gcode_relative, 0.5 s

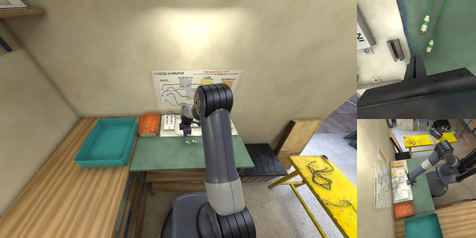R 542 106 45, 0 3 -100, -99 -14 0, 2. Base. Head 0 45. Camera 23 154 728, 71 0 -71, 0 -100 0

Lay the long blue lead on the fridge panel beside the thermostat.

G91 G1 X16.1 Y-35.3 Z6.1 A0.5 B0.1 C-10.9 S5.4
